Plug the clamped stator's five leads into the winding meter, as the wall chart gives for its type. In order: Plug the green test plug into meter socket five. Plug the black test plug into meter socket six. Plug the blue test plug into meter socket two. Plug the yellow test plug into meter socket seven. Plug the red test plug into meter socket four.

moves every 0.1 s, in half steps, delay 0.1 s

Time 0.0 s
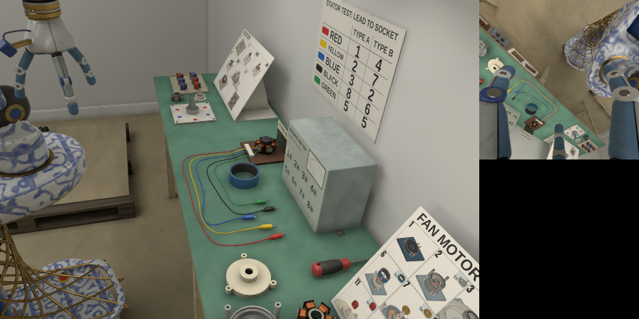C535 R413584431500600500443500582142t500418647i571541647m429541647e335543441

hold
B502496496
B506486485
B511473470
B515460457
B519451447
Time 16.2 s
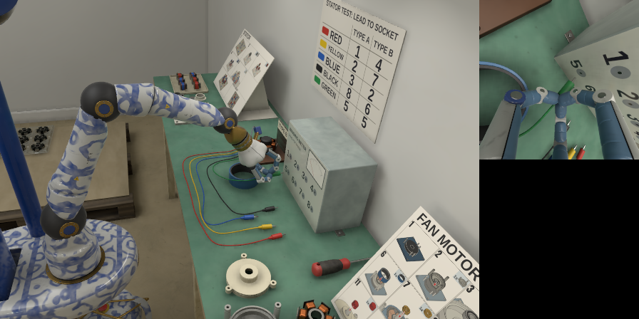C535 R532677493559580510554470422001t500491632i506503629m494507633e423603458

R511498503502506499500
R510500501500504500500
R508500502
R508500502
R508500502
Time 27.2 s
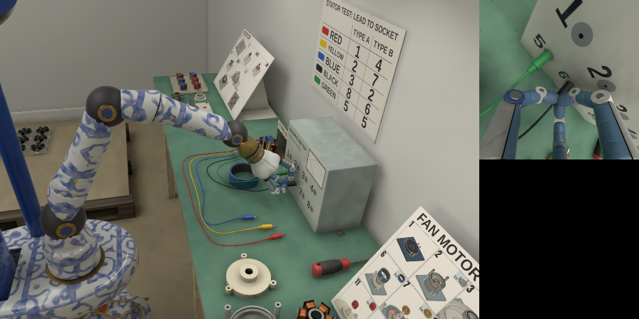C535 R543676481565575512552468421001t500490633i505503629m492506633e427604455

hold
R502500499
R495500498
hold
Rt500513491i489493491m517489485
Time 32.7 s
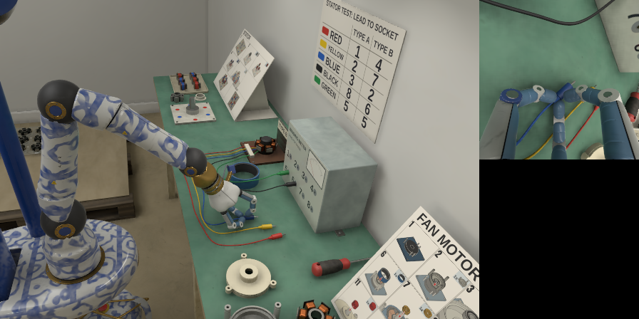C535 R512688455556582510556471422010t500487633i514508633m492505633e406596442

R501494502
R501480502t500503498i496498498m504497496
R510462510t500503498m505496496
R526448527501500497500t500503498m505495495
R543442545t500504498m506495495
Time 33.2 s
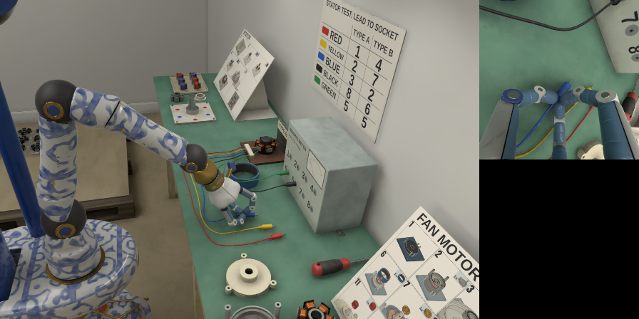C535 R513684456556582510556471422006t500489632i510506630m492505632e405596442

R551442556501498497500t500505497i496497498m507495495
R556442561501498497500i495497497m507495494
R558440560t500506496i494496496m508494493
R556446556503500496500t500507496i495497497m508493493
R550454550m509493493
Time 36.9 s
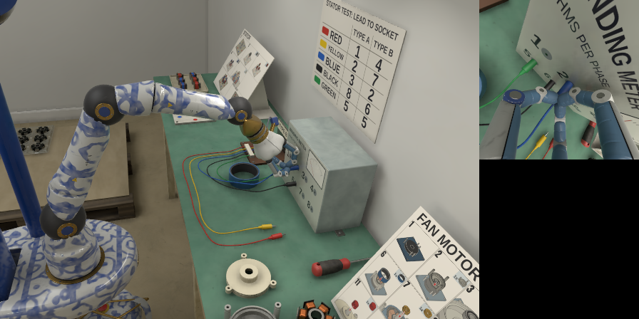C535 R543662480562578510550470419000t500490633i506502629m493506633e425603455

Rt500512491i489494492m516488485
R497500499t500513490i488494490m517487483
Rt500514489i487493489m518487482
Ri487493490
Rt500509492i492496493m512490487
Rt500500497i501501500m501497495
Rt500493500i508505503m493501499
Rt500492500i508506503m491502499
Rt500492501i507505503m491503501
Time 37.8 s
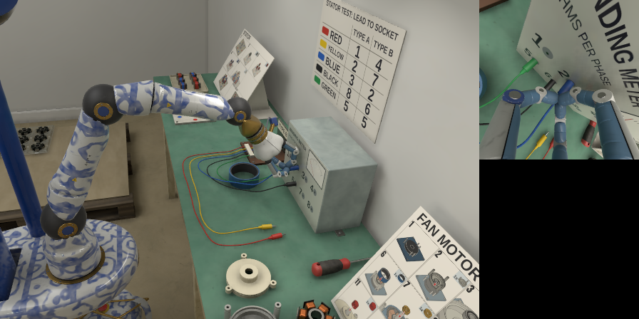C535 R542662480563577510550470419003t500489631i507503630m493506632e425603455

Rt500497500m496502500
Rm499501500
Rt500501500
hold
hold
R486486496
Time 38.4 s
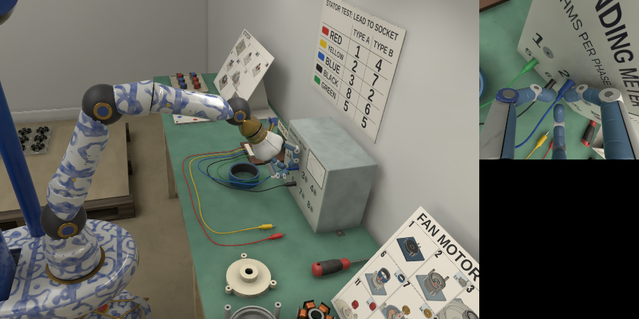C535 R542662480563577510550470419018t500483632i514508632m485509632e425603455

R473476488
R457484462501502502500
R451506436500504504500
R449526419498506505500
R454542416498506505500
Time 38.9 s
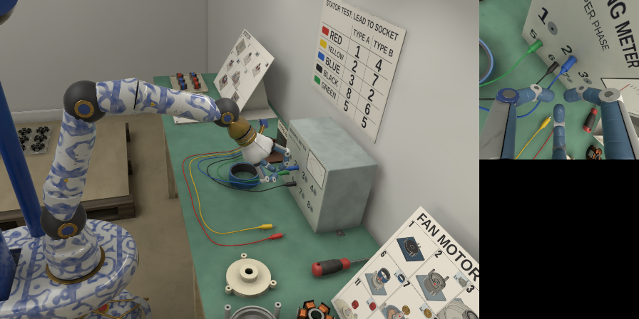C535 R533660471562578509549470418018t500483633i514508632m485509632e417599450

R458554418497506506500
R461562424498506508500
R467560436499506507500
R475554450498506505500
R482538467
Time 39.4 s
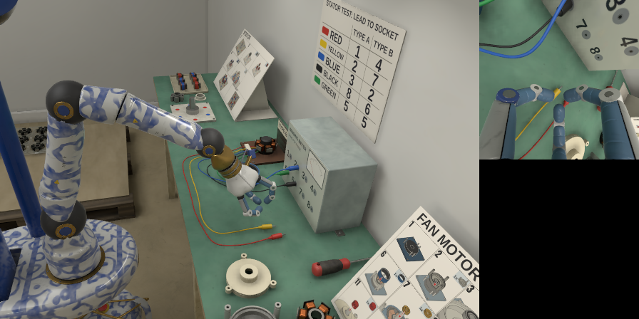C535 R523675451558581505546472416018t500483632i514508632m485509632e410597444

R488524479499502503500
R493514488
R496508493
hold
hold
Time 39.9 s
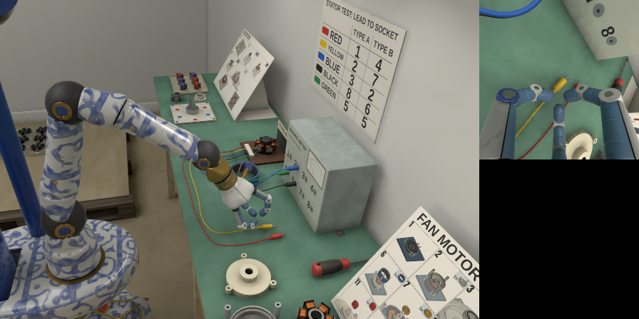C535 R521680447557582504546472416018t500483633i514508632m485509632e410597443

hold
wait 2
R507514496500492500500
R515530494498484501500
R518536495498484501500
R513532500500488500500
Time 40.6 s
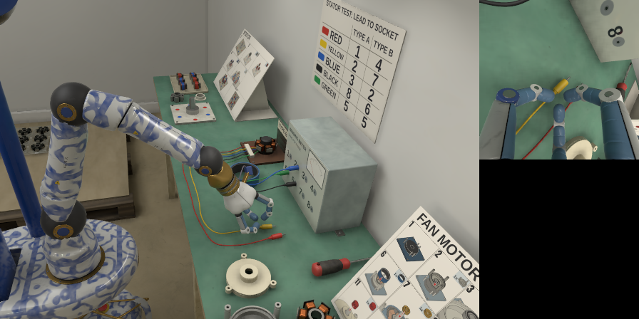C535 R523684446556582507552471419018t500483633i514508632m485509632e413597443

R507524501
R503516501
hold
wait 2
Rt500505500i496498500m504498500
hold
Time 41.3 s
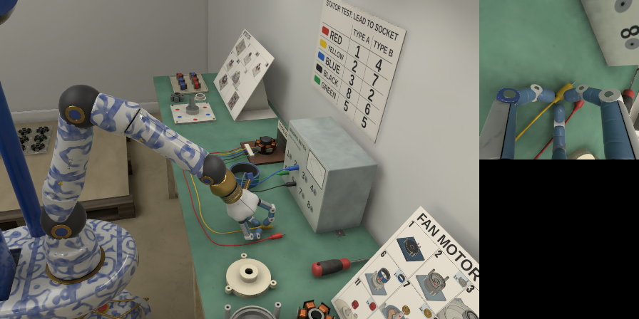C535 R524688446556582509555472421017t500484632i514508632m485509632e417599443

Rm504497500
Rt500504500i501500500m504497500
Rt500499500m504497500
Rm504498500
Rt500502498i497498498m502499498
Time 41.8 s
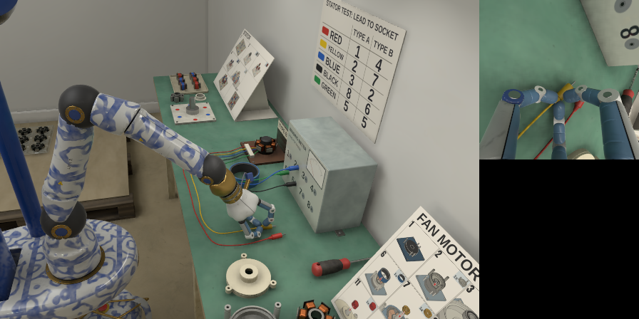C535 R524688446556582509554471421009t500489633i513508633m491505633e417599443

R500502500t500505498i494497497m503498497
R496496500m503498497
R488488500i496497498
R497478511m505496496
R520468532499498498500t500504497m506495495
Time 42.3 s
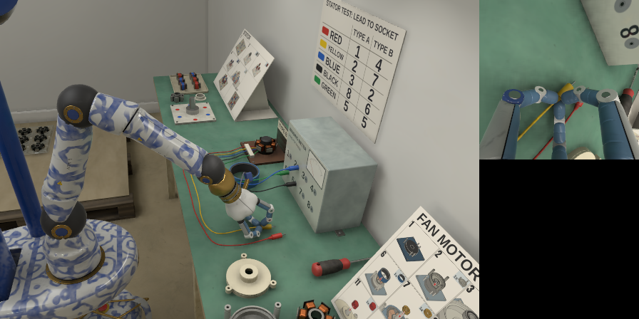C535 R523688446556582509554472421006t500490632i510506631m491506633e415598442

R542466552501496497500t500505497i497499499m507494494
R553466560t500506496m508494493
R554470557503498496500i496499499m508493493
R551476552502498495500t500506496i495497497m508494494
R541482537t500507496i495497497m509494493
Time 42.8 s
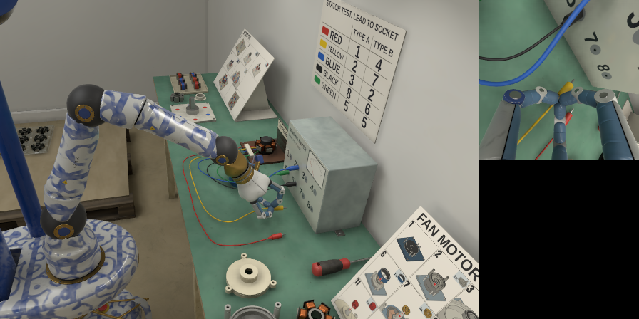C535 R533679459557581511556471422003t500491632i508505630m492506632e421600447

R530490522t500508495i495497496m510493492
R521496509i495497497
R514500504t500509494i494496496m511491491
R505500502i493496495m512491490
hold
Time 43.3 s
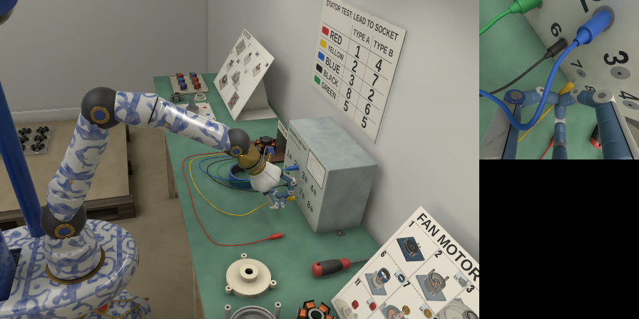C535 R540677464558580511556471422001t500491632i506504629m492506632e426603450

hold
hold
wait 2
R503500501501498497500
R507498501500498496500
R510498501502496495500
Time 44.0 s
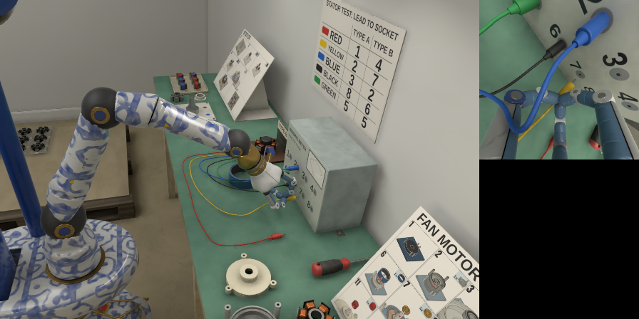C535 R541677464560579512556470423001t500491632i506504629m493506633e426603450

R509500504
R508500502
R508498502
R508498502
R511500503
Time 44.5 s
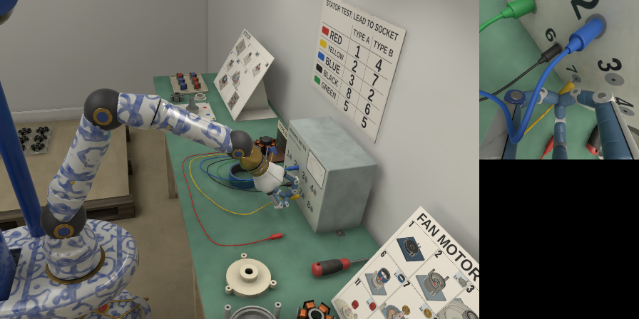C535 R543677465561578514556469423001t500491632i506504629m493506633e427603450

R511502503
R511500503t500510493i492495494m513490489
R514498504t500511492i491494493m515490487
R515498503t500513491i489494492m516489486
R515500503t500514490i488493491m517488484
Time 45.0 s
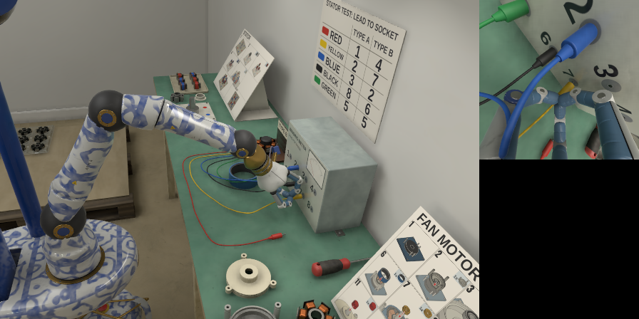C535 R546677466561578514556470423001t500491632i506503629m492506633e430604450

R516500505
R516500505
R514500504
hold
hold
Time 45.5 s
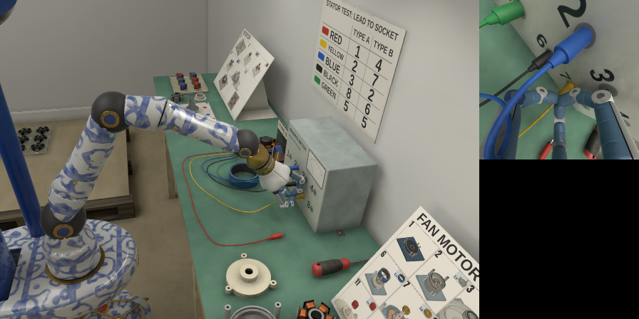C535 R547677466561578514556470423000t500491633i505503629m492506633e431605451

R503500501
R497500499
R495500498
Rt500513491i490494492m517489486
Rt500511492i492495494m514490488
Rt500512491i491494492m515489486
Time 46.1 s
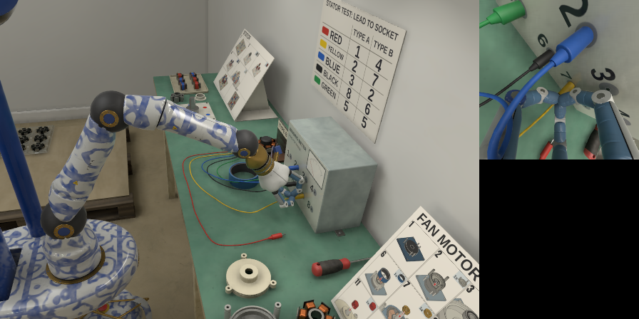C535 R547677466561578514556469423000t500492633i505504630m493506634e430605450

Rt500511492i492495494m514490488
Rt500506494i496497496m509493491
Rt500498497i503501500m500498496
Rt500492500i508504503m494502499
R500500500t500492500i508505503m492502499
Rt500493501m492503501
Ri504503502m496501501
Ri504502502
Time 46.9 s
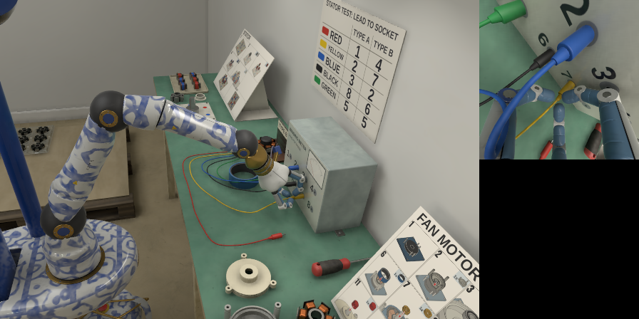C535 R546677466561578514556469423015t500483633i512507631m486508632e430605450

Ri504502502m501500500
Rm501500500
hold
Rt500501500i499500500
hold
R497498499i499499500
R485486494
R472476486
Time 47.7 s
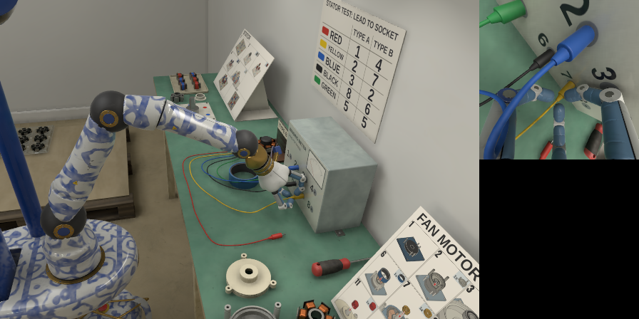C535 R546677466561578514556469423018t500483633i515509633m486508633e430605450

R457478459498498501500
R449490432497498504500
R446504413498496505500
R450514409499496507500
R456520415499496507500
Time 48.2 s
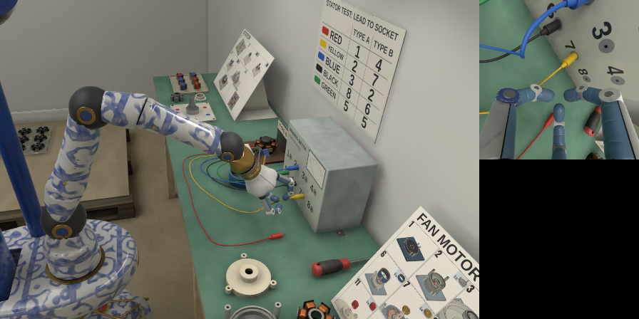C535 R535674453560579514558469425017t500483633i515508633m486508633e420600444

R462522427498496505500
R476520452497498504500
R486520471497500504500
R492514486499500503500
R496510493
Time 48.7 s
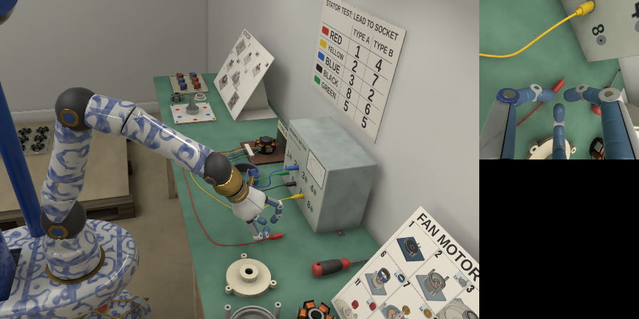C535 R527679437556581514561471426017t500483633i515508633m486508633e417598439

R499504498
hold
hold
hold
hold
R508514498500492500500
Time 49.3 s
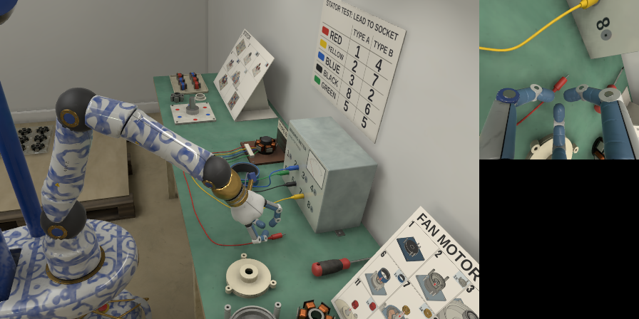C535 R527680436556582514561471426017t500483633i515508633m486508633e417598438

R517528498501484502500
R520536498499484503500
R513532502500488500500
R508524502500492500500
R503514501
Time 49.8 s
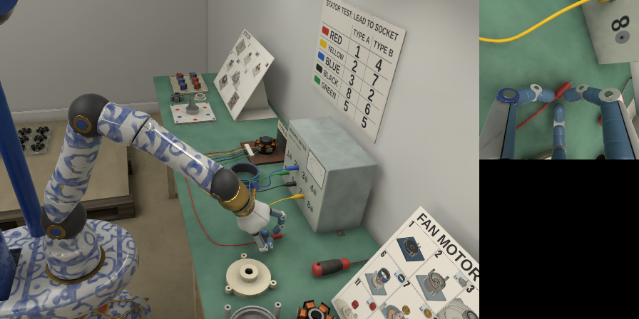C535 R530687437553582520569471433017t500483633i515508633m486508633e424601437

R501508502500500500500
hold
hold
Rt500502500i497499500m502498500
Rt500504500i495498500m504497500
hold
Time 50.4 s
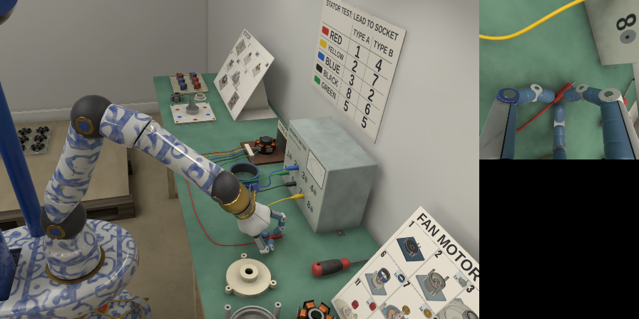C535 R530688437553582521569472434016t500484632i514508633m486508633e425601436

Rt500504501i500500499m504497500
Rt500504500i501500499m504497500
Rt500504500m505498500
Rt500500499i499499499m501500499
Rt500503497i495497497m505497495
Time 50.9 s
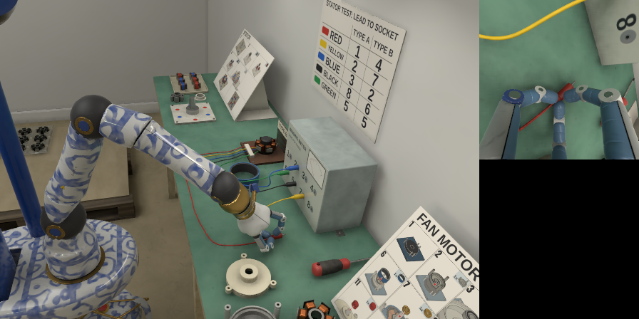C535 R530688437553582521569472434009t500489633i514508632m491506633e425601436

R502498499
R500486500i495497498m504496496
R502470504t500504498m505495496
R512448514499506498500
R523432526501512497500t500505497i496498498m506495495
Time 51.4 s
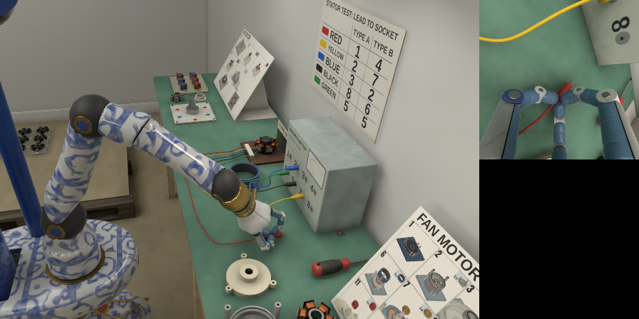C535 R531686437553582521569472434006t500489632i510506630m492506632e424601437

R532422537503516496500i495497497m507495494
R537422543503518496500t500506497m508494494
R537430543501518497500t500506496i496498498m508494493
R534442536501514497500t500507496i496498498m509493493
R531464524501508497500t500508495i495497497m510492492
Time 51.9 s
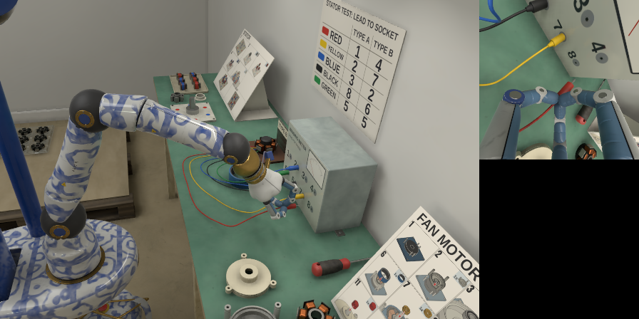C535 R539667446557581514559471425002t500491632i507504629m493506633e423601442

R526482513
R518496508t500509494i494497496m512491490
R511498503i493496495
hold
Rt500510493m513490489
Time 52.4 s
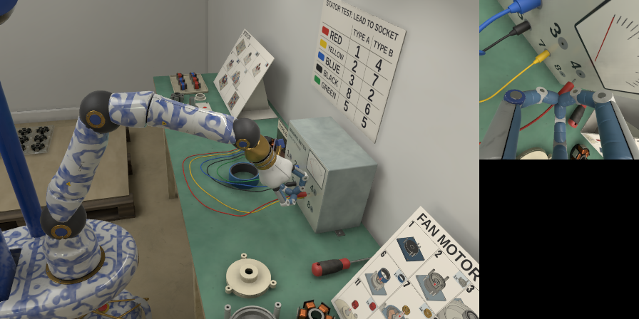C535 R544662450558580512556471423001t500491632i506503629m493506633e427603445

hold
hold
hold
R503498501501500497500
R505498502
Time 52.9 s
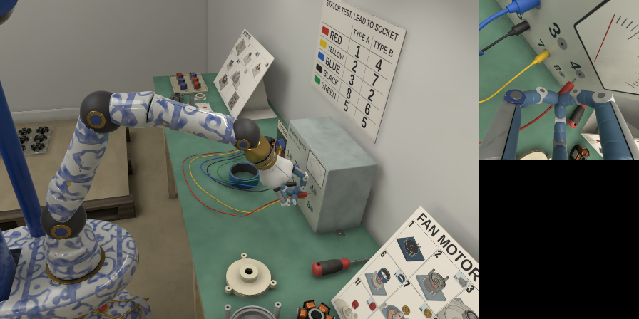C535 R545662450559580512556471423001t500491633i506503629m493506633e427603445

R508498502501500497500
R509500504
R508498502
R508498502499500498500
R508498502
